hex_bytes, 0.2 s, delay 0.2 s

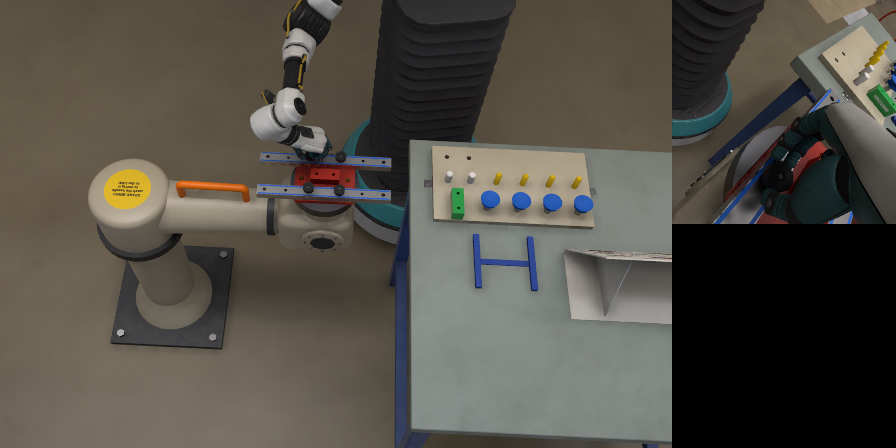R -30 1609 1074, 1 100 0, 96 -1 26, 27, tips 16 25 124, 23 67 125, 6 67 125, -10 40 66, -21 39 60. Base. Camera 2524, 2 88 47, 100 -2 0

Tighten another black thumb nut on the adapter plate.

8127F87FF802812C90EC58138387EA7F37E47F97F67E27F78018007E480A8017F0800800800
